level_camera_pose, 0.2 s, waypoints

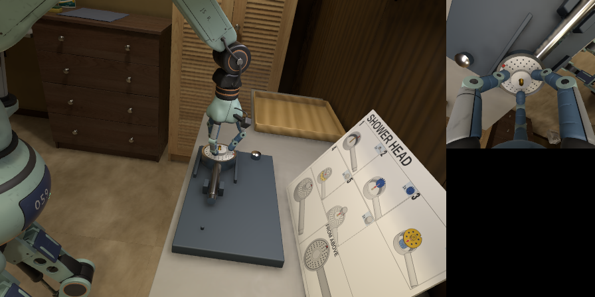R 45 441 745, 1 100 1, -100 1 -9, 43, tips 0 -29 146, 26 15 147, -25 15 146. Base. Camera 521, 6 52 85, 99 -12 0
R511610436501600501400501491043t500500500i500500500m500500500 B500500500

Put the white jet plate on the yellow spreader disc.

R516605438501600501400501491044i501501500m499500500
